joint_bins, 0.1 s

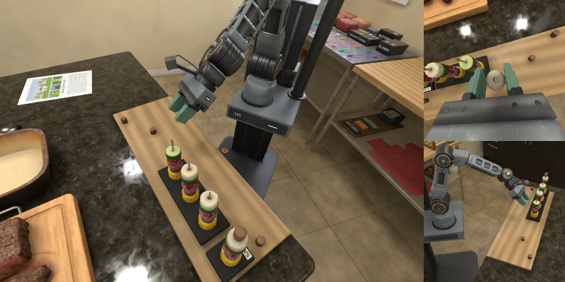R joints 5 7 111 -48 30 -114, 555 -110 191, 58 -41 -70, -58 -82 1, 36. Torso joints 495. Base. Camera 908 151 552, -62 -27 -74, -45 89 5

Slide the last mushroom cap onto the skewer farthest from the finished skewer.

123 134 116 135 132 119 92 128 128 128 128
